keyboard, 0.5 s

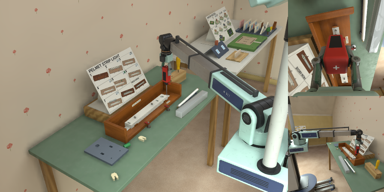R 100 904 1849, 0 100 0, 72 0 -69, 41. Base. Camera 1107, -3 50 86, 100 5 0

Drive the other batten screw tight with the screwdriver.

> r3 q1 x10
